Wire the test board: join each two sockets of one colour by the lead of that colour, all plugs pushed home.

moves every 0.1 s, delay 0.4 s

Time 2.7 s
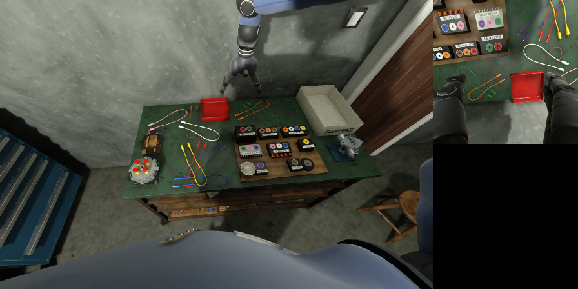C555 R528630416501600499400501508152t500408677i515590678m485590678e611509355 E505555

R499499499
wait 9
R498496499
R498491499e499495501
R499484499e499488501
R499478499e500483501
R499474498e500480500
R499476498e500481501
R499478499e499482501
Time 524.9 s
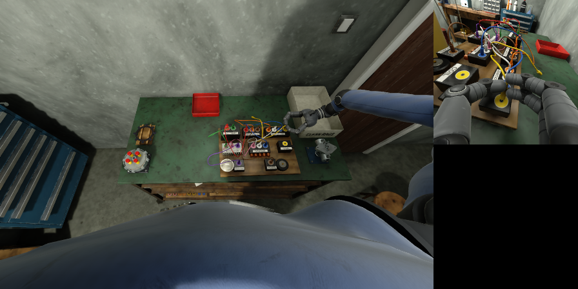C562 R600710392410540484478491597000t500489659i515508659m485512661e667590317 E500562

hold
R504501497504500500500t500505497i500498500m500494497
R506499497507500501500t500506496i500497499
R506500497505501501500m500493496
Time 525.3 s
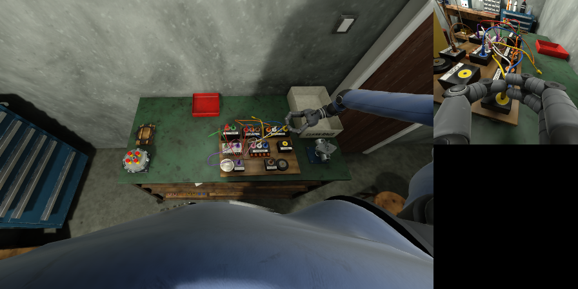C562 R602709392410540484478491597000t500490659i515508659m485512661e667590317 E500562

R503503498i500497499m500492496
R501505499t500507495
R500507499t500508495i500497499
R501508499
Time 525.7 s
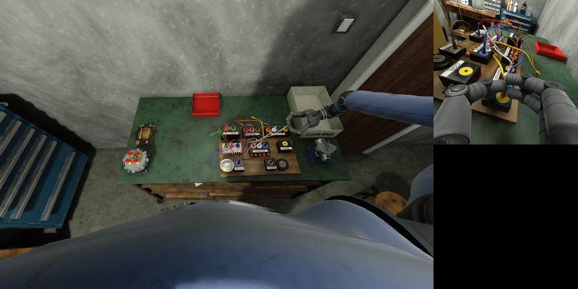C562 R604709391409540486479485597000t500490659i515507658m485512661e668590315 E500562

R502509499i500496499m500491495
Rt500509494i500496498m500490494
hold
hold
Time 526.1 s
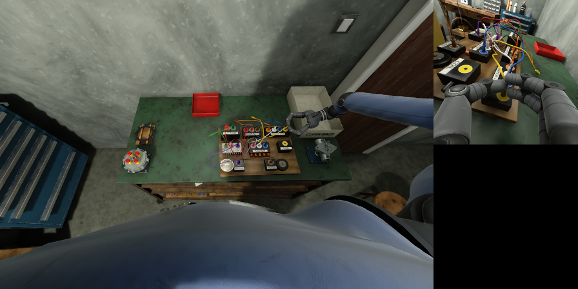C562 R604711391409539487479484597000t500490659i515507658m485512662e668591315 E500562

Rt500510494i500495498m500489494
R501506498
R500501498t500511493i500494498m500488494
R499499498t500509494i500496498m500490494
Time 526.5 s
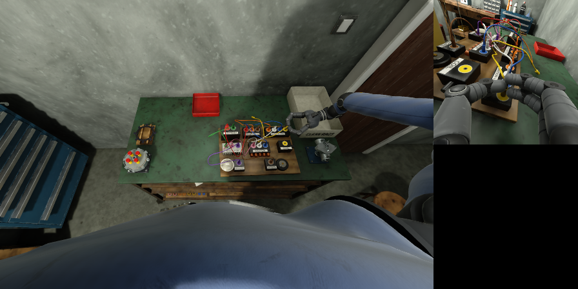C562 R604711392409539487479484597000t500490659i515507658m485512661e668592316 E500562

Rt500501497i500503500m500497496
R499499498t500492499i500511502m500505498
Rt500489500i500513502m500508499
Rt500488501i500513502m500509500
Rt500493501i500506501m500505501
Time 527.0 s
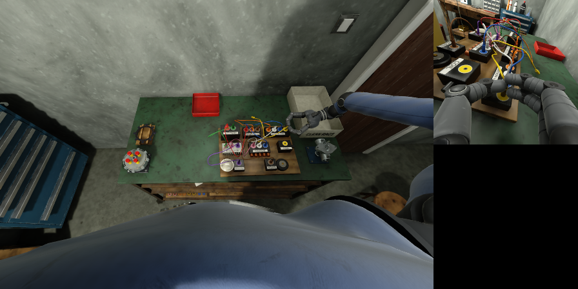C562 R604710391409539487479485597000t500490659i515506658m485512662e668591314 E500562

Rt500498500m500502500
hold
Rt500501500
hold
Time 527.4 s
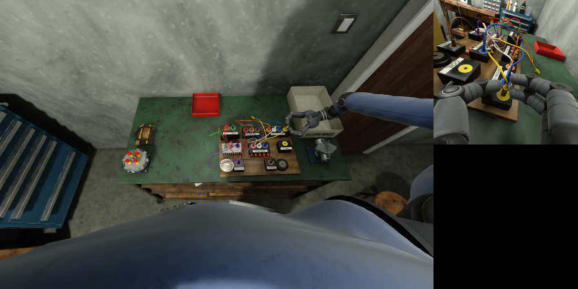C562 R603711391409540487479485597013t500482658i515517660m485517660e668591313 E500562

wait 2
R503486498t500499500i500501500m500501500e502490502
R506472497502499499500e509479497
R503460498510495492500e516469489
R495456499517491485500e520461484
R486459504522487479500e515462488
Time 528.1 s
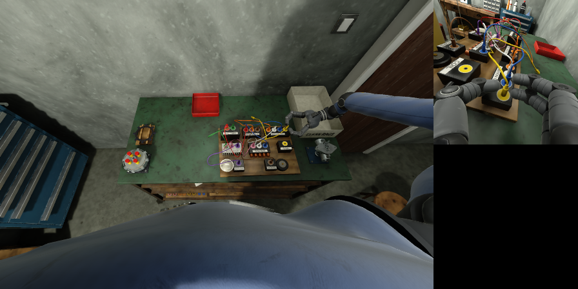C562 R603711391409540487479485597020t500478659i515521660m485520660e668591313 E500562

R478466510525483475500e507468499
R472475515524479473500e496471515
R470485517522477473500e487473530
R469489518520474474500
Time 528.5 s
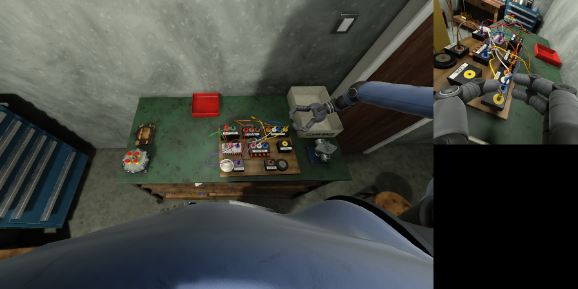C562 R604696390415552487470474592022t500477659i515521660m485521660e677576306 E500562

R469492517517472474500
R469495516514470475500
R468496516512467476500
R467499517509466479500e449482558
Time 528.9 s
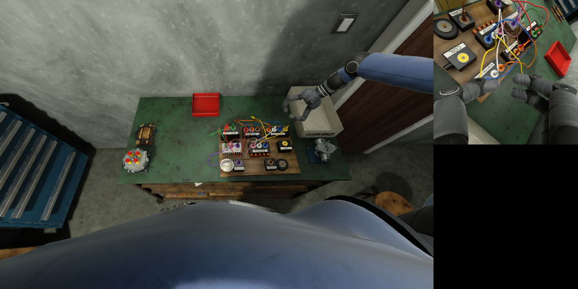C562 R595686397445583492433463565022t500477659i515522660m485521660e677563310 E500562

R466503518506464482500
R466510519504462489500
R467517519502460496500
R471525517501461499500
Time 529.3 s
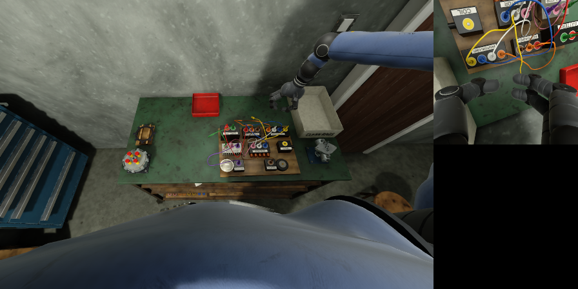C562 R583685404482598497403483518022t500477659i515522660m485521660e663554331 E500562

R474531516501462499500e461510528
R477535513501467500500e463513525
R480537511500473500500e469520518
R485533508501484500500e477522512
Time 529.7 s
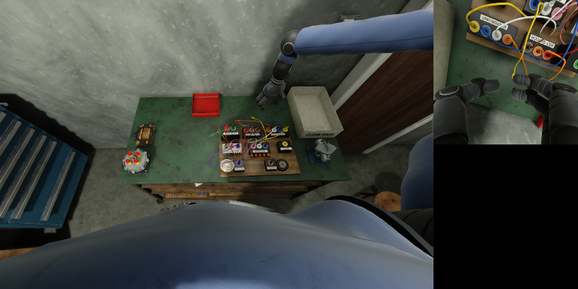C562 R572688412500600500405500468022t500477659i515522660m485521660e643551350 E500562

R489526505e483520508
R494513502e492512503
hold
R499499499
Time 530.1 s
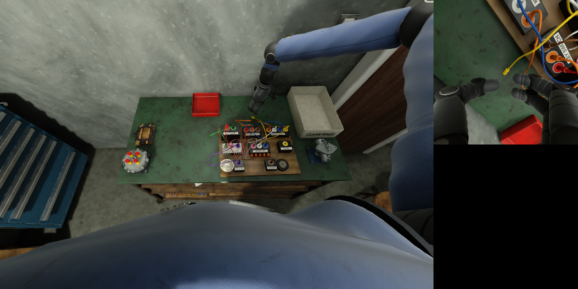C562 R560704419500600499439500421022t500477659i515522660m485521660e627555360 E500562

hold
hold
hold
R501504496495508496500
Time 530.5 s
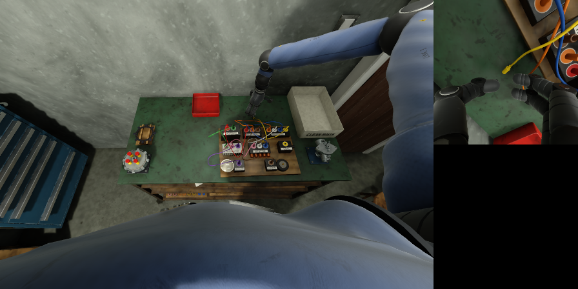C562 R558713421500600500443500418022t500477659i515522660m485521660e623561362 E500562

R504510494490517492500
R504513495486522489500
R503513495485525488500
R502514495485526487500
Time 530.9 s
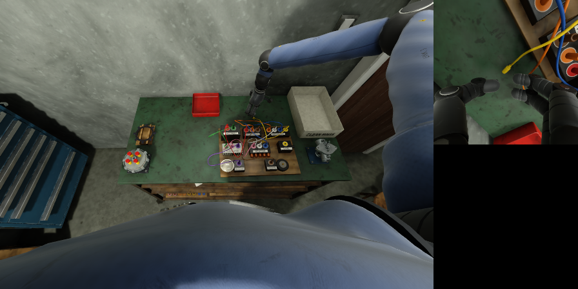C562 R558713421500600500443500418022t500477659i515522660m485521660e623561362 E500562

R503515494486523488500
R502516493491515492500
R502515493496506496500
R502508494499501498500
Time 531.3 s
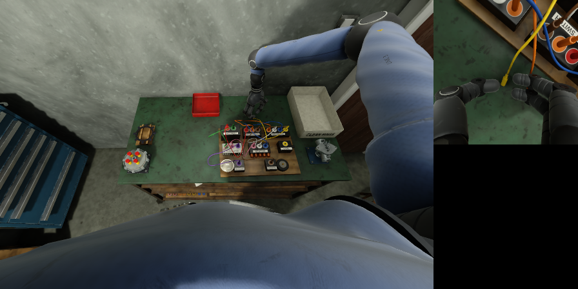C562 R560718419511597480420496440022t500477659i515522660m485521660e607569368 E500562

hold
hold
hold
hold
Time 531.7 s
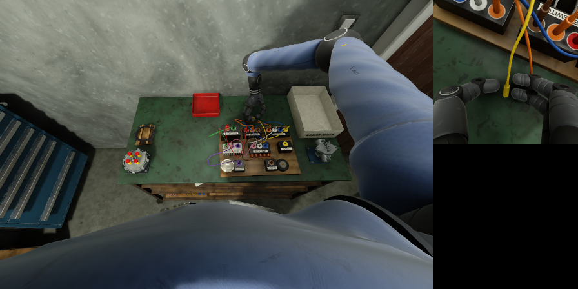C562 R562726415515591462408499461022t500477659i515522660m485521660e592581370 E500562

R499499499
hold
hold
R497498498500507500500e496504500
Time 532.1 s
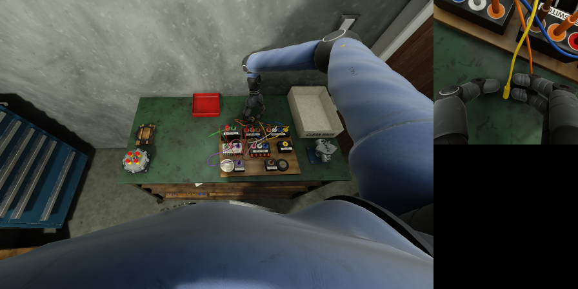C562 R562726415516591463408500461022t500477659i515522660m485521660e591582370 E500562

R496498497500512500500
R497498498500508500500
hold
hold
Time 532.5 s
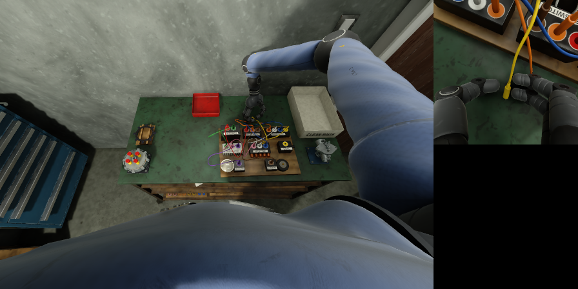C562 R561726415515591462407500462022t500477659i515522660m485521660e591582370 E500562

Rt500505500i500495500m500496500
Rm500495500
Rt500505500i500495500m500495500
Rt500504500i500495500m500495500
Ri500495500m500495500
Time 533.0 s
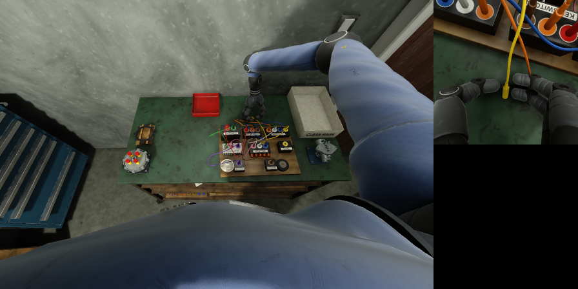C562 R560726415511591461404500472022t500477659i515522660m485521660e592582370 E500562

Rt500503500i500495500m500495500
Rt500504500i500494500m500495500
Rt500499500i500494500m500500499
Ri500494499m500500499
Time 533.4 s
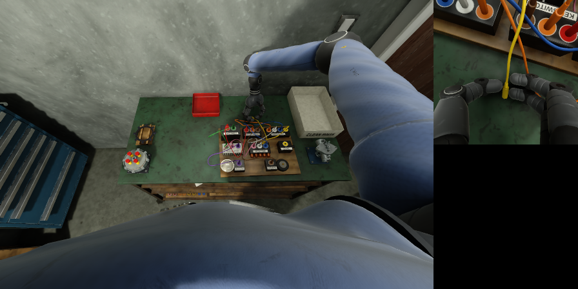C562 R560726415511591461404500472011t500483659i515516660m485516660e592582370 E500562

Ri500494499
Rt500500499i500494499
Rt500505498i500498498m500497499
Rt500508496i500497497m500495498
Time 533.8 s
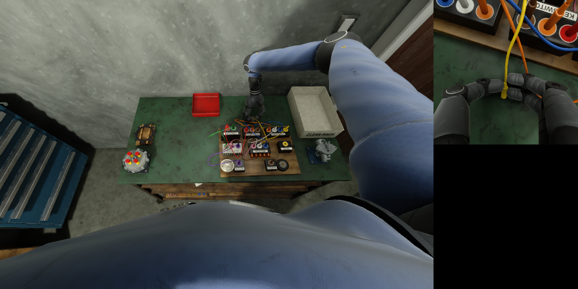C562 R560726415511591461404500472004t500485660i515510661m485513661e592582370 E500562

hold
hold
hold
R500497499
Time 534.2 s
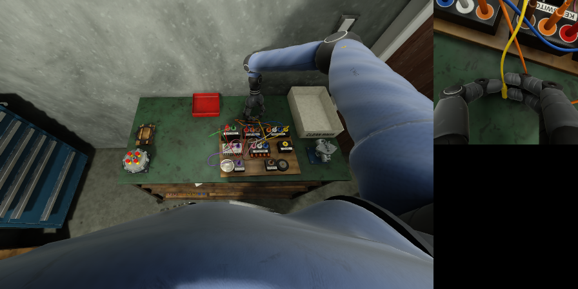C562 R560726415511591461404500472003t500483659i515505660m485513660e592582370 E500562

R500495499
R499491499i500496498
R499487499
R499478499500501500500
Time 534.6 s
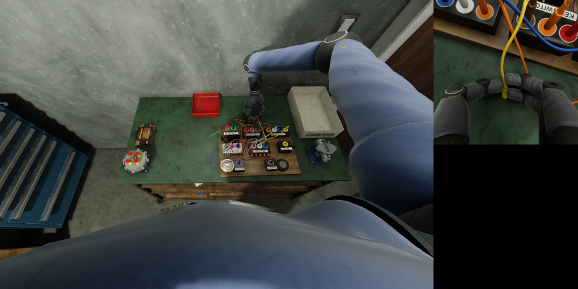C562 R560726415511591461404500472001t500486658i515506660m485512660e593582370 E500562

R499469499501503499500m500495498e509479501
R500462498506508499500t500506497e529469496
R499457497511514500500e550469487
R500458496514517502500t500507497i500495498m500494497e560475479
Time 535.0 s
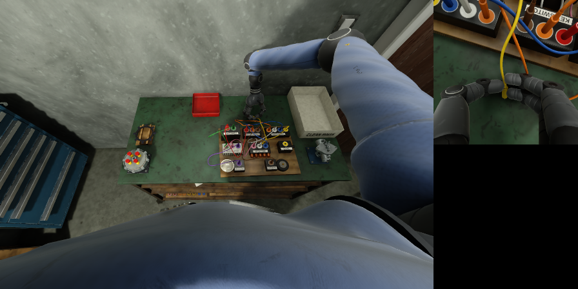C562 R561723415511591461404500472001t500486658i515506660m485512660e594580370 E500562

R501463496516517504500t500506497e563480472
R500468496517516506500t500507496i500495497m500493497e560487469
R499470496517516507500t500508495i500494496m500492496e557491466
R500471495517517509500t500510495i500493496m500491496e558497460
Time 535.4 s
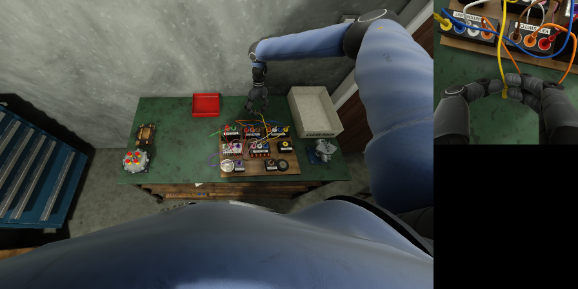C562 R561708415508595469401503483001t500486658i515506660m485512660e609567367 E500562

R501471495518518511500t500511494i500492495m500490495e559501454
R503472494518519513500t500511494i500491495e557505450
R503472492518519515500m500489494e556507445
R504473491517518517500e551512442
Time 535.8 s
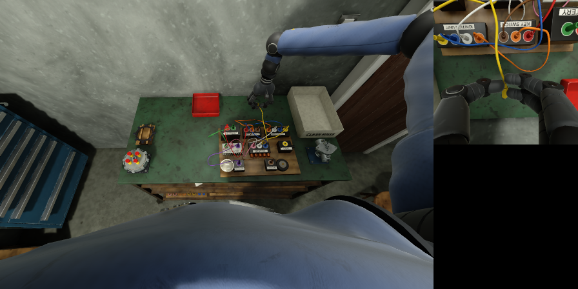C562 R560694415497600494400497508000t500486658i515506660m485512660e635559354 E500562

R504473492517518518500e548514439
R506473490517519521500e546515433
R506473489516519523500e541514433
R509475486515518524500
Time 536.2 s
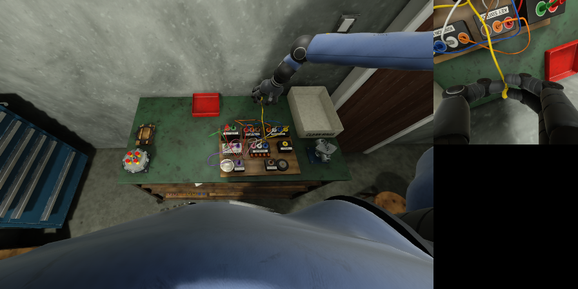C562 R561681414481595524409474532000t500487658i515505659m485512660e660559333 E500562

R512477483514516525500
R515480480513516528500
R518484476511515531500
R522486471509515534500
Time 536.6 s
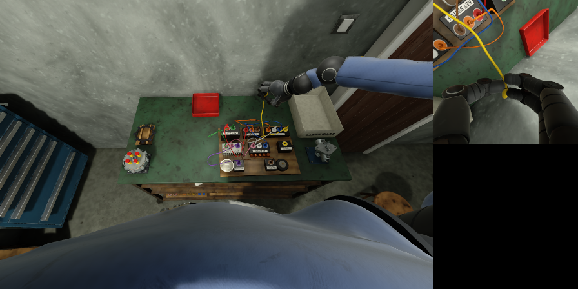C562 R563669411466578553434440546000t500487658i515505660m485512660e678564307 E500562

R526491466505514536500
R529496462501513538500
R531502460494512536500
R530508459487510533500
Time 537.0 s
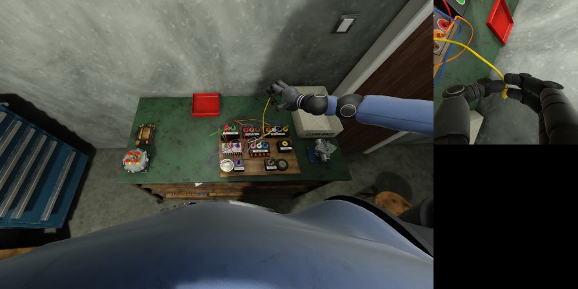C562 R567660405457555572470416546000t500487658i515505660m485512660e689570281 E500562

R528517461484509532500
R526526464484509531500
R521537470484509529500e499505497
R516547477485509528500e497515510
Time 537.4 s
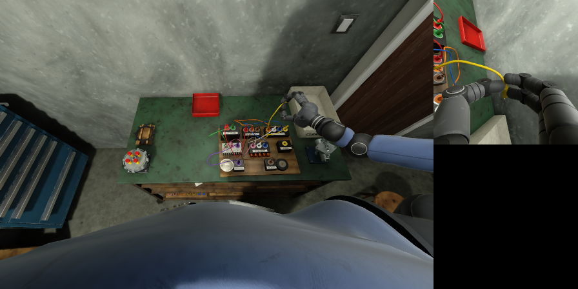C562 R581656388452528583534418547000t500487658i515505660m485512660e694569263 E500562

R510552485486508525500
R507555489488507522500
R504553492492505515500
R501547495495503507500
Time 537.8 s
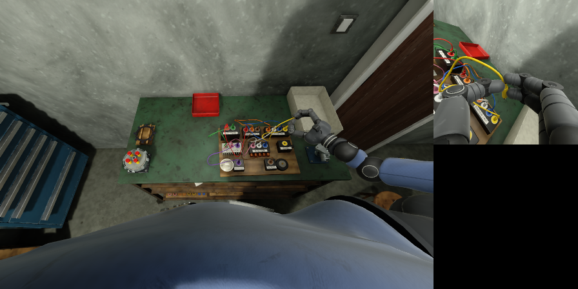C562 R593668373451526583572458555000t500487658i515505660m485512660e695567255 E500562

R499535497
R499522498499501500500e493517512
R499511499500500500500
Rt500507496i500495497m500493496
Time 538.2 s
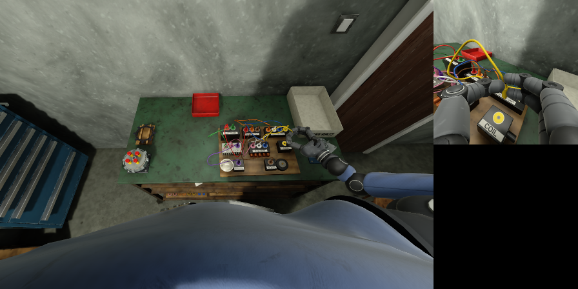C562 R596691368451525583585494552000t500487658i515505660m485512660e692580262 E500562

Rt500505498i500496498m500494497
hold
hold
hold
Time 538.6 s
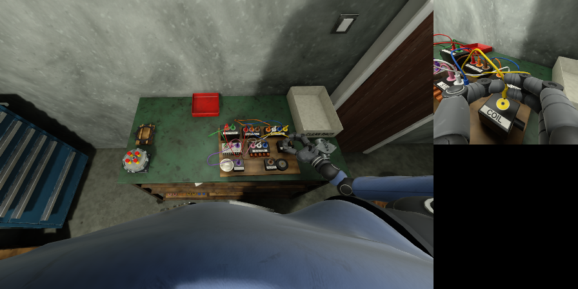C562 R597703368451525583586497551000t500487658i515505660m485512660e689588267 E500562

hold
R498502498495501500500
R498505498492502500500
R498505499494501499500t500506497i500495497
R498504500
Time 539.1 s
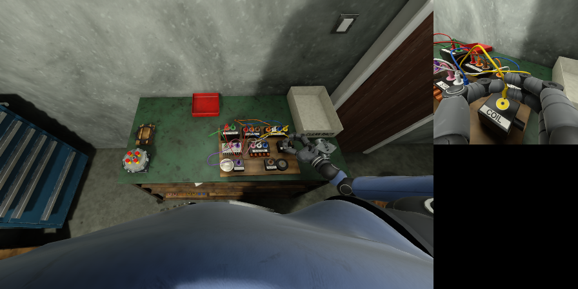C562 R597703368451526583586497551000t500487658i515506660m485512661e689588268 E500562

R498502500
R499501501
R499500501
R498500500
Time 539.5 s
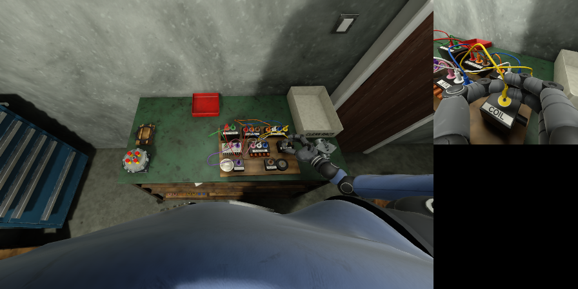C562 R596705367453532582587501550000t500487658i515506660m485512661e690586267 E500562

R499500498t500504498i500496498m500495498
R501501497
R501500496t500505497i500496497m500494497
R501499496i500496498
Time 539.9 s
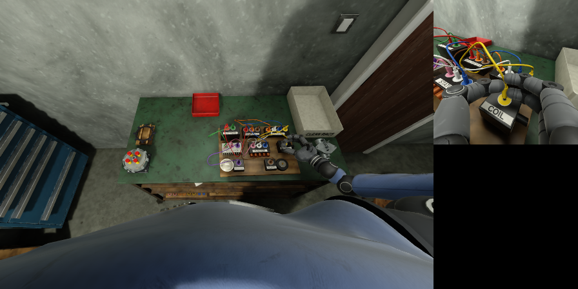C562 R596707368453533582587501550000t500487658i515506660m485512660e689587268 E500562

Rt500504498i500497498m500495498
hold
Rt500505497i500496498m500495497
Rm500494497
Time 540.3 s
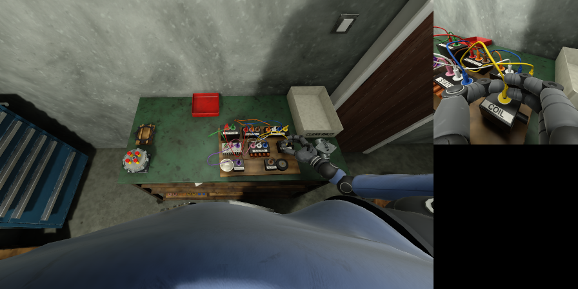C562 R596708367453533582587501550000t500486659i515506660m485512661e689587268 E500562

Rt500506497
Ri500495497
Rt500507496m500493496
R500500499500500502500i500494497
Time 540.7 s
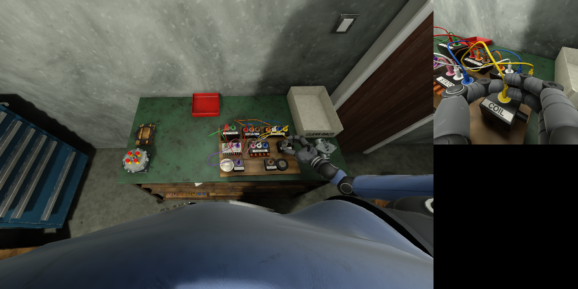C562 R597708367453533582587501550000t500486659i515506660m485512661e689587267 E500562

R500500499499500504500t500508496m500492496
R500501499499500503500t500508495i500494496
R500503499t500509495i500493496m500491495
R499504499
R499506498t500510495
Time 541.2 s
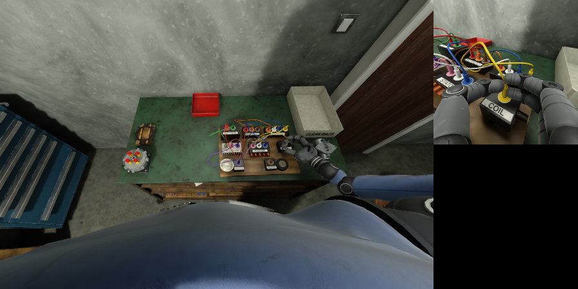C562 R597708367452532582587503550000t500486659i515505660m485512661e689587267 E500562

R499507498t500510494i500492496m500490495
R499507499t500511494
R500506498500500500500i500492495m500489494
R500506498t500512493i500492495
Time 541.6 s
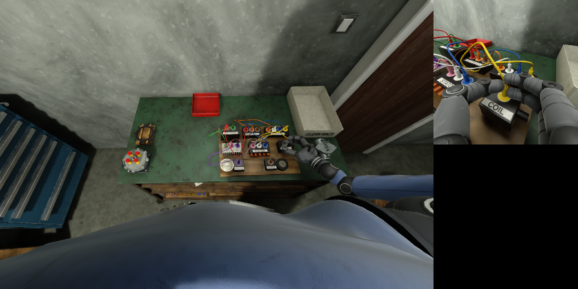C562 R597709367451532581586505550000t500486659i515505660m485512661e689588268 E500562

hold
Rt500513492i500491494m500488493
hold
hold
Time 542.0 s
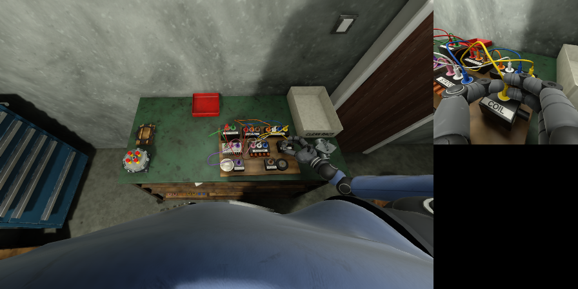C562 R598710368451531582586505550000t500486659i515505660m485512661e689589269 E500562

R499503499t500514492i500490494m500487493
R499500499
Rt500509494i500496496m500492495
R499500499t500499498i500507499m500501498
Rt500493500i500514500m500507499
R499500499t500492501i500515501m500508500
Rt500492502i500512501
